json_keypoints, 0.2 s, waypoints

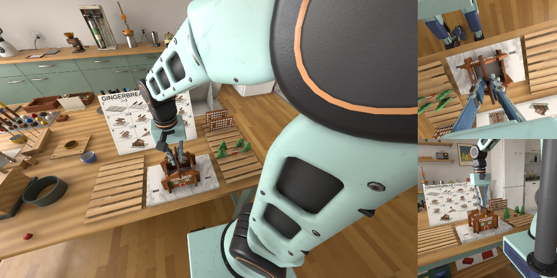R 334 171 950, 0 0 -100, -7 100 0, 17. Base. Camera -1 118 1387, 68 -15 -72, -21 -98 0
{"arm": {"points": [333.4, 170.5, 1069.6, 335.0, 152.0, 949.6, 332.5, 189.2, 949.6]}, "base": [0.0, 0.0, 0.000]}

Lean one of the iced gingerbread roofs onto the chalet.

{"arm": {"points": [333.4, 170.3, 1069.7, 335.2, 152.2, 949.6, 332.7, 189.4, 949.7]}, "base": [0.1, -0.5, 0.000]}
